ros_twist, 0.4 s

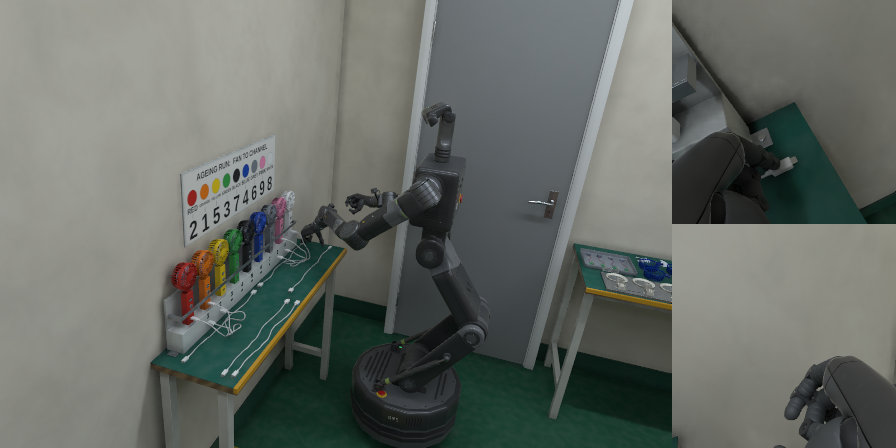R 444 -239 159, 66 34 -67, 67 -66 34, 12, tips 17 28 106, 18 66 108, 6 43 74, -10 40 66, -21 39 59. L 555 -67 21, -6 -28 -96, -100 -1 7, 66, tips 15 8 124, 15 -103 124, 7 -44 74, -10 -40 66, -21 -39 60. Base. Camera -223 1965 1023, 29 -88 -38, -94 -34 7

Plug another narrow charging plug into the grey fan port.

right_twist: {linear: {x: 0.000, y: 0.001, z: 0.000}, angular: {x: 0.00, y: 0.00, z: 0.00}}
right_gripper: {position: 0.013}
right_thumb: {thumb_x: 0.000, thumb_y: 0.000, thumb_z: 0.000}
right_index: {index_x: 0.000, index_y: 0.000, index_z: 0.000}
right_middle: {middle_x: 0.000, middle_y: 0.000, middle_z: 0.000}
right_ring: {ring_x: 0.000, ring_y: 0.000, ring_z: 0.000}
right_little: {little_x: 0.000, little_y: 0.000, little_z: 0.000}
left_twist: {linear: {x: -0.098, y: 0.009, z: 0.020}, angular: {x: 0.00, y: 0.00, z: 0.00}}
left_gripper: {position: 0.065}
left_thumb: {thumb_x: 0.000, thumb_y: 0.000, thumb_z: 0.000}
left_index: {index_x: 0.000, index_y: 0.003, index_z: 0.000}
left_middle: {middle_x: 0.000, middle_y: 0.000, middle_z: 0.000}
left_ring: {ring_x: 0.000, ring_y: 0.000, ring_z: 0.000}
left_little: {little_x: -0.001, little_y: 0.001, little_z: -0.003}
cmd_vel: {linear: {x: 0.000, y: 0.000}, angular: {z: 0.000}}
